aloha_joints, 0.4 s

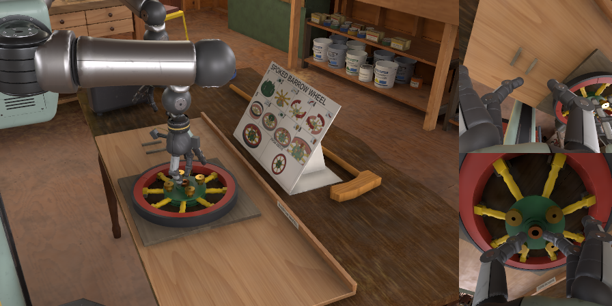R joints 87 16 -112 107 -70 -11 136, 423 -43 850, 2 -1 -100, 72 70 1, 25, tips 0 -24 145, 23 81 144, 0 19 146, -23 88 141. L joints 109 48 -127 118 -64 1 -84, 453 258 925, 0 -1 -100, 50 -86 1, 40, tips 0 29 145, 23 -103 129, 0 -28 146, -23 -103 129. Torso joints 779. Base. Camera 84 -1168 1587, 34 80 -49, 92 -40 0
[1.902, 0.836, -2.214, 2.053, -1.116, 0.024, -1.462, 0.32, 0.000, 0.029, 0.145, 0.023, -0.103, 0.129, 0.000, -0.028, 0.146, -0.023, -0.103, 0.129, 1.517, 0.273, -1.948, 1.866, -1.223, -0.189, 2.373, 0.20, 0.000, -0.024, 0.145, 0.023, 0.081, 0.144, 0.000, 0.019, 0.146, -0.023, 0.088, 0.141, 0.779, 0.000, 0.000, 0.000]

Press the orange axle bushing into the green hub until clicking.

[1.909, 0.838, -2.211, 2.058, -1.122, 0.029, -1.460, 0.32, 0.000, 0.030, 0.145, 0.023, -0.103, 0.129, 0.000, -0.028, 0.146, -0.023, -0.103, 0.128, 1.597, 0.291, -1.918, 1.934, -1.259, -0.121, 2.423, 0.47, 0.000, -0.042, 0.145, 0.023, 0.101, 0.131, 0.000, 0.038, 0.146, -0.023, 0.102, 0.130, 0.776, 0.000, 0.000, 0.000]
